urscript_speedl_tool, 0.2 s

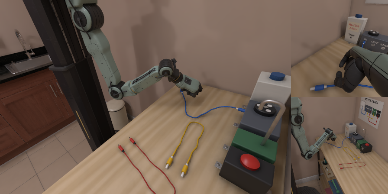R 231 476 727, 15 87 46, 91 6 -40, 7, tips 22 38 129, 24 75 131, 8 53 89, -14 48 79. Base. Camera 520, -5 56 83, 100 9 0

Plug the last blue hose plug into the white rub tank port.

speedl(in_tool([0.019, -0.083, 0.050, 0.25, -0.02, -0.66]), a=5)
rq_move(239)
set_thumb([0.000, 0.000, 0.000])
set_index([0.000, 0.000, 0.000])
set_middle([0.000, 0.000, 0.000])
set_ring([0.000, 0.000, 0.000])
set_base([0.000, 0.000, 0.00])
